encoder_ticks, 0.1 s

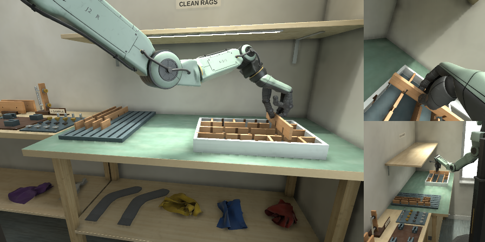R joints -11 47 56 -29 -71 44, 865 75 107, 8 -4 -100, 85 -51 9, 3, tips 19 44 149, 31 66 150, 7 66 150, -13 46 70. Torso joints 620. Base. Camera 255 -464 295, 35 89 -28, 93 -37 -2
1918,2581,2685,1723,1240,2550,3,19,44,149,31,66,150,7,66,150,-13,46,70,620,0,0,2048

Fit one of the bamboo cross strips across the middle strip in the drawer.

1916,2585,2668,1713,1245,2562,0,22,65,141,29,55,146,7,57,145,-13,45,70,620,0,0,2048
